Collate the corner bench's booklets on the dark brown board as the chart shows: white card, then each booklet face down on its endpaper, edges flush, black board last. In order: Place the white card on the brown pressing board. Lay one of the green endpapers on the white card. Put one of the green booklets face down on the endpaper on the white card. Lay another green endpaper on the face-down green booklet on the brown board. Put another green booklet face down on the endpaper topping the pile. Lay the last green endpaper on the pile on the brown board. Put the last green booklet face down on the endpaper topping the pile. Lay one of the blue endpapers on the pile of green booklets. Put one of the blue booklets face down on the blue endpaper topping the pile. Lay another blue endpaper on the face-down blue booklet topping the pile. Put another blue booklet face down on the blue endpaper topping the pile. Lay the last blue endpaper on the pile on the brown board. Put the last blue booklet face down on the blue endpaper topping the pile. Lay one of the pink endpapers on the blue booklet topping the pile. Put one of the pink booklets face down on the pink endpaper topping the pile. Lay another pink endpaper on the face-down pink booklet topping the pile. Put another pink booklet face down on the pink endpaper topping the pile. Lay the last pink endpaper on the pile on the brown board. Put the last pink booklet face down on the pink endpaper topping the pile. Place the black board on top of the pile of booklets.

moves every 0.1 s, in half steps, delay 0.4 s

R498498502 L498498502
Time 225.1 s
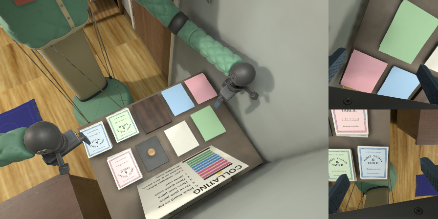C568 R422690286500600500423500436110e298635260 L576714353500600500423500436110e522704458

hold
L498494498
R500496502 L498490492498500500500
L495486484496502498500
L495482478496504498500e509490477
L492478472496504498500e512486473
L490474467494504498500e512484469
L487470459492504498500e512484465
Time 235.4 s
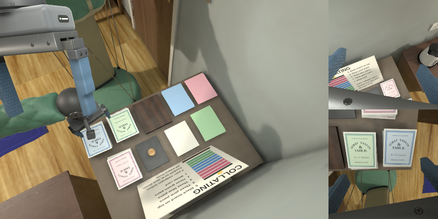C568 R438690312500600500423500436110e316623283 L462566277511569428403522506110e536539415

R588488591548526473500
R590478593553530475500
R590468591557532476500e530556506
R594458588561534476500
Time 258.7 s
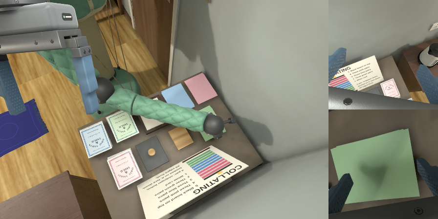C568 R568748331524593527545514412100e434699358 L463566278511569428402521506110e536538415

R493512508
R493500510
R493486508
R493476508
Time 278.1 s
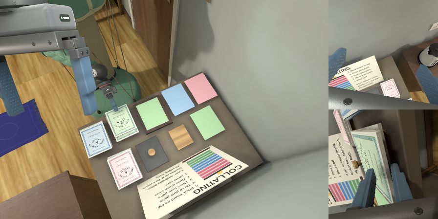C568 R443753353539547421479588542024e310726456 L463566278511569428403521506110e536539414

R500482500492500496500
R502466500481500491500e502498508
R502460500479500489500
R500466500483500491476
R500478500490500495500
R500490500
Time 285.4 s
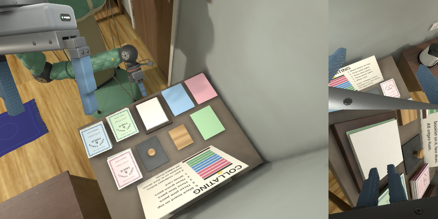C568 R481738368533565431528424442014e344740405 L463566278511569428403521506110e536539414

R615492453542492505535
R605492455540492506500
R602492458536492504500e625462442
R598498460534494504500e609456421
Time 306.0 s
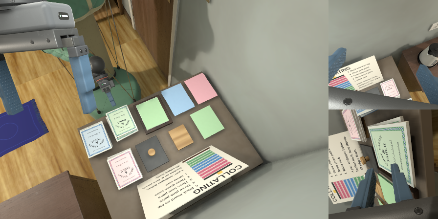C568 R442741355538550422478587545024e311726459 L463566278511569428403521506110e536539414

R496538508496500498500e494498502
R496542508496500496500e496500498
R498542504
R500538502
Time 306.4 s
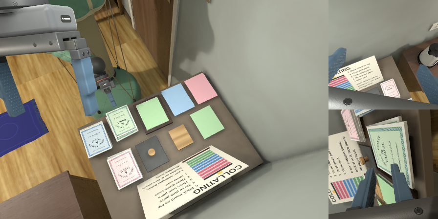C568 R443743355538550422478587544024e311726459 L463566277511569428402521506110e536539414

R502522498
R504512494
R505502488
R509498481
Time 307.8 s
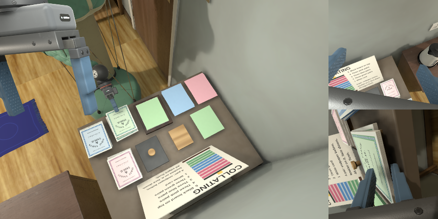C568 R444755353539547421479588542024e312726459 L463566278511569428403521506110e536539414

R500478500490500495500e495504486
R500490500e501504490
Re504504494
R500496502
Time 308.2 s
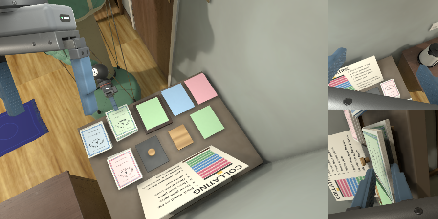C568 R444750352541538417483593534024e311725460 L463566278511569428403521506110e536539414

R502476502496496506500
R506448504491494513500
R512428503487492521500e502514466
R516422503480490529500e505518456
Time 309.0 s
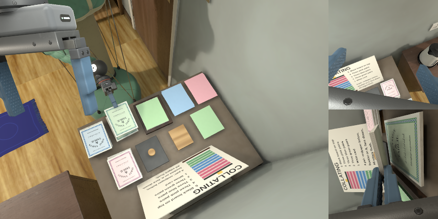C568 R446738352542531415477595523005e309726456 L463566278511569428402521506110e536539414

R547470517455472587500e533528414
R551472519454470593500e541528409
R549478517455472591500e543522415
R547486517455472589500e545520419
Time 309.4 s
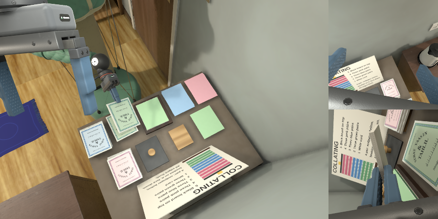C568 R452726354542528414442582498005e311730444 L463566278511569428403521506110e536539414

R543498517455474587500e541516425
R541510516455474585500e540514427
R543518515455474589500e540510427
R543528515455474591500e542508429
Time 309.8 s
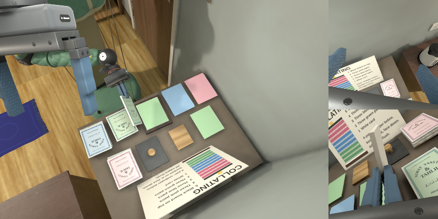C568 R462721357542527413410526464005e317735427 L463566277511569428403521506110e536539414

R541536516455474589500e540504433
R539540514457474589500e538504438
R535538514461478581500e539502448
R531534512464482570500e537502456
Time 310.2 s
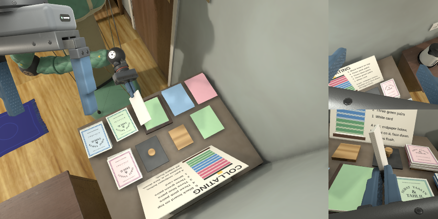C568 R471723360542525413425456451005e325738412 L463566278511569428403521506110e536539414

R525528511471484558500e532500464
R518520507480488541500e524500472
R510510505489494523500
R502502504495498508500
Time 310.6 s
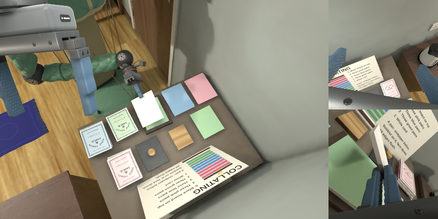C568 R479732363542524412477410464005e332739400 L463566277511569428403521506110e536539414

hold
hold
hold
hold
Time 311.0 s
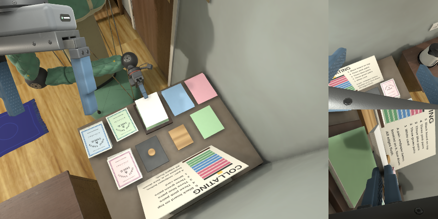C568 R483737364542523412510403479005e336739395 L463566278511569428403521506110e536539414

R498512502496500498500
R498528502490500495500
R498538504488500495500
R498538504490500497500
R498532504
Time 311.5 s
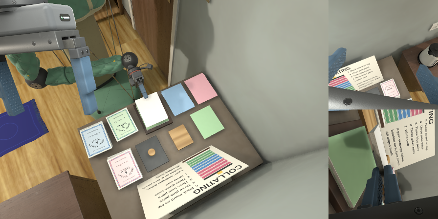C568 R483737364542522412510403480005e336739395 L463566278511569428403521506110e536539414

R498524502498500498500
hold
R500502500
hold
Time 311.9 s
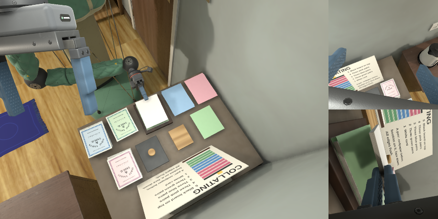C568 R483744364542515411507401487005e335739395 L463566278511569428403521506110e536539414

hold
hold
R498498502500500500514
R498498502500500500509
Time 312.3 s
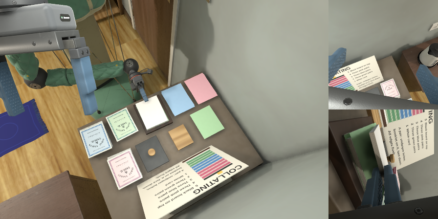C568 R483747364542514410506401487005e335739395 L463566278511569428403521506110e536539414

hold
hold
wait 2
R500498502502500502500
R500500504516500507500
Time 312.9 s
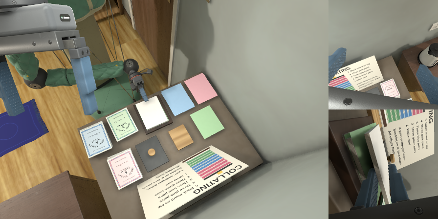C568 R483747364542514410506401487016e335739395 L463566278511569428403521506110e536539414

R498502504533500514500e509502513
R498502506543500519500
R496502508545500521500
R493500518535500516500
R489492525523500511500
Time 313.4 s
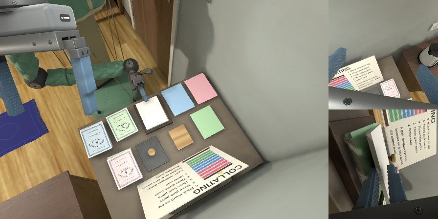C568 R483748364542522412509403480014e335739397 L463566277511569428403521506110e536539414

R491474521517500509500
R495452512519500509500
R498440504519500509500
R498442502514500507500
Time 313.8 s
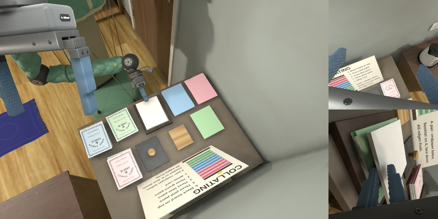C568 R482749367537551422522414454014e337740402 L463566278511569428403521506110e536539414

R500462502508500504500
hold
R498496500
hold
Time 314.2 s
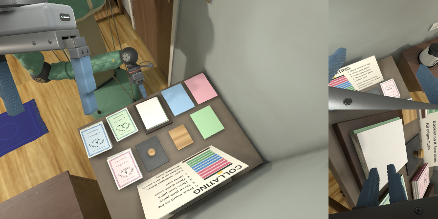C568 R481741369534561429526421445014e341740405 L463566278511569428403521506110e536539414

hold
hold
R538498494500500500506e545502483
R579496485
R613494479498498500500
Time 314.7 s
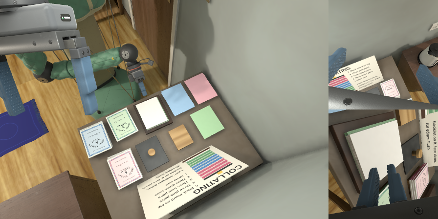C568 R481736369533564431528424442014e343740405 L463566278511569428403521506110e536539414

R627494476
R629494476500498498500
R625494478500498498500
R615498481
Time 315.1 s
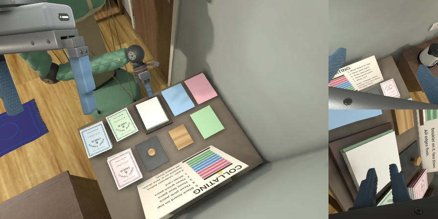C568 R495736366533564431528423442020e357740403 L463566278511569428403521506110e536539414

R609502481500496498500e604472470
R603510482e594466436
R603514480e595456410
R597516478500498500500e591454418
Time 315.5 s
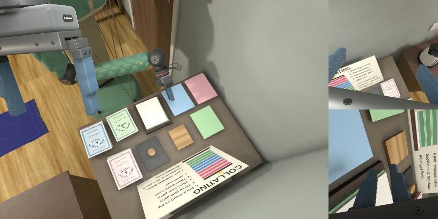C568 R522735361534563430528423443020e382737400 L463566278511569428402521506110e536539414

R587516481e581458453
R568514490
R550510493500498498500
R526504498
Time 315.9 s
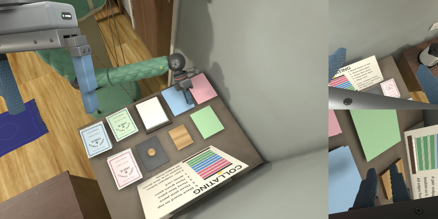C568 R541738357535563431529422444020e396731390 L463565278511569428402521506110e536539414

hold
hold
R498498498
R498500500
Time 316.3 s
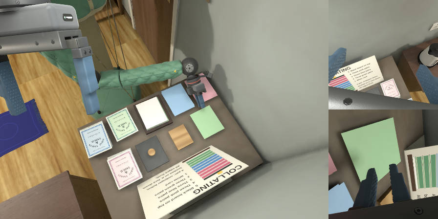C568 R555742354535563431529422444020e410724385 L463565278511569428402521506110e536539414

R496516504500498500500
R493536510
R491548513498498498500
R491548511
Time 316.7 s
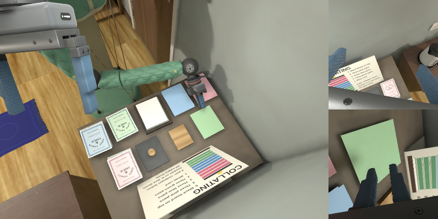C568 R555742354536563431529422444020e410725385 L463566278511569428403521506110e536539414

R494544502
R500534496
R503520488
R507506484
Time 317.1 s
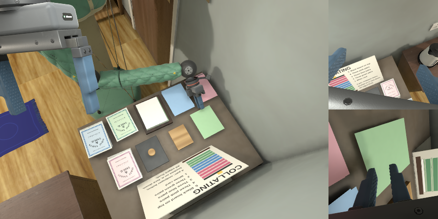C568 R555750356537562431529422445020e408726386 L463566278511569428402521506110e536539414

R505492488
R502484494
R498478500
R496480502
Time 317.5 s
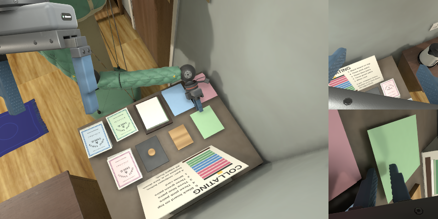C568 R555756355537562431529421445020e408726386 L463566278511569428402521506110e536539414

R496486502
hold
hold
R498496500500500500480
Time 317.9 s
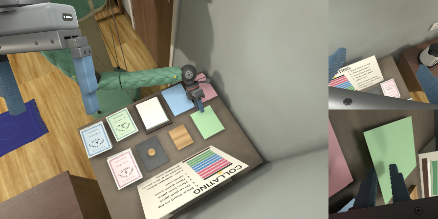C568 R556754354537562431529422445020e409725386 L463566278511569428402521506110e536539414

hold
hold
hold
hold
hold
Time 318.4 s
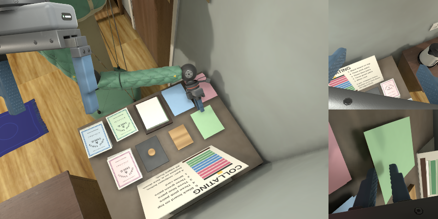C568 R556753354537562431529422445012e409725386 L463566278511569428402521506110e536539414

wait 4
R496496498
R494496498
hold
hold
hold
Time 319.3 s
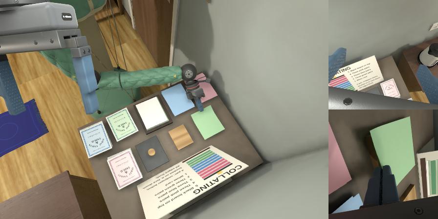C568 R556753354537562431529422445001e409725386 L463566278511569428402521506110e536539414

R502472496488500493500
R503448490473500486500
R505430486465500482500
R507424484463500480500e506488462
R509420481463500480500
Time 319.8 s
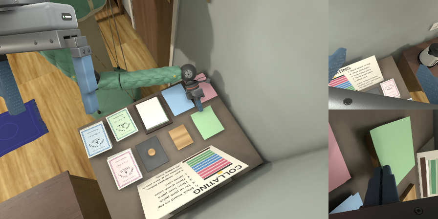C568 R555753354537562431529421446001e408726385 L463566278511569428402521506110e536539414

R507418480463500480500
R507426484469500484500
R503436488475500487500
R488454495485500491500
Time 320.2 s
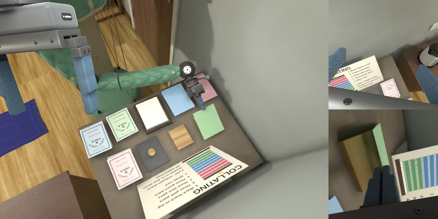C568 R557741351543541420520409464001e407725381 L463566278511569428402521506110e536539414

R466472506494500496500
R439480514
R417482517e439520488
R395486518500502500500e421524487
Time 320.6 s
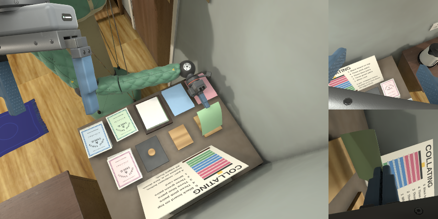C568 R559725347547516413508401486001e407723373 L463566278511569428402521506110e536539414

R385488521e413526491
R381492523498504498500e408526496
R381494525498504500500e408522498
R375498528502504502500e400520500
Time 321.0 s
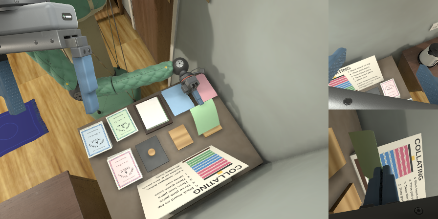C568 R545721350547515413507401487001e394727371 L463565278511569428402521506110e536539414

R369500528506504504500e394516503
R359502529510504505500e384514507
R359502529512504505500e384510511
R377504526512504505500e401506512
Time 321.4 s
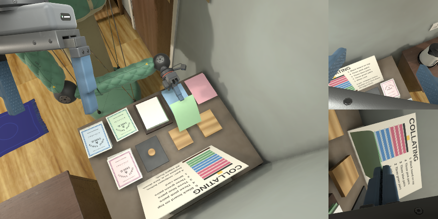C568 R524720355545514412507401487001e378732371 L463566278511569428402521506110e536539414

R405504520510502505500e424502509
R449502511506502504500e460500504
R482500505
hold
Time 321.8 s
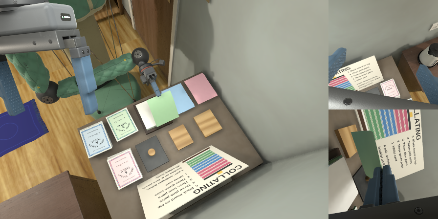C568 R492721361543524413510403479001e349735373 L463566278511569428403521506110e536539414

hold
R500498502
hold
hold
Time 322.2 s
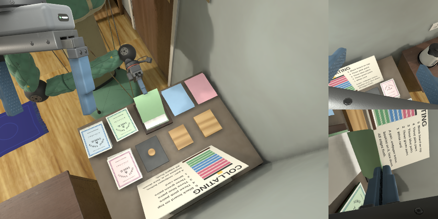C568 R483721363542528414512404475001e343735374 L463566277511569428403521506110e536539414

R500498504
hold
hold
hold
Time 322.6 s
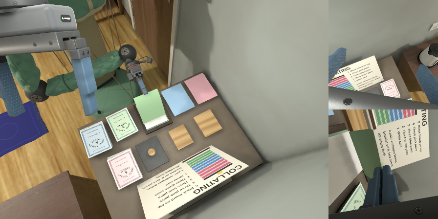C568 R483721362542528413512404475001e343735374 L463566278511569428402521506110e536539414

hold
hold
hold
hold
R500522502508500504500
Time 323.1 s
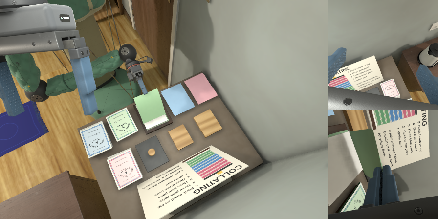C568 R483722363542528413512404475001e343735374 L463566278511569428403521506110e536539414

R500546500516500507500
R500564500525500511500
R500568504529500514500e505504514
R495572512537500518500e507506520
R491566521539500520500e507506524
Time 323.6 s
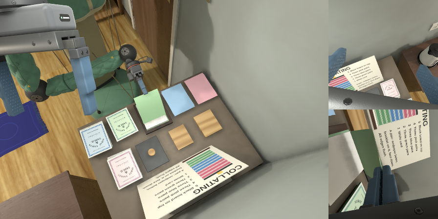C568 R483725362541532415514405471001e343736376 L463566278511569428403521506110e536539414

R491550519535500516500
R493536512525500513500
R496524508516500507500
R498514506512500505500
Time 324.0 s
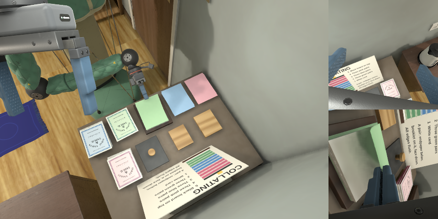C568 R483740363536555424524416451001e343737381 L463566278511569428403521506110e536539414

R498506504
hold
hold
hold
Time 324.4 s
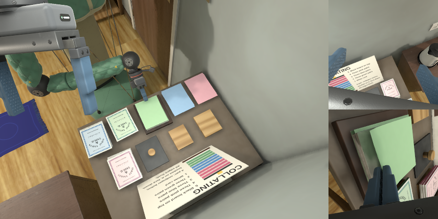C568 R482747366531569435530428438001e343737384 L463566278511569428403521506110e536539414

R504498502
R508498502
R506498502500502500500
R502498502
hold
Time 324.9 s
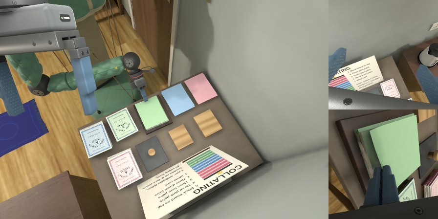C568 R482748366531570436531429437001e343737384 L463566278511569428403521506110e536539414

hold
R498496502500500500515
R498498502500500500513
hold
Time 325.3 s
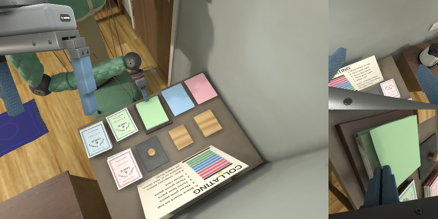C568 R483748366530570436530429436001e345738384 L463566278511569428402521506110e536539414

R500498502
hold
R496496508
R493496514
R491496519
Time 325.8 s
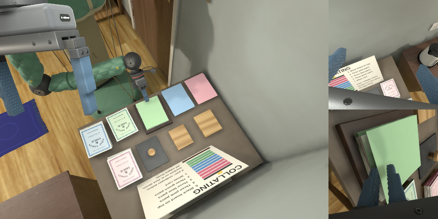C568 R483748366530570436530429436014e345738384 L463566278511569428403521506110e536539414

R493494518
R495476510496500498500
R498456502492500496500
R502444498490500495500
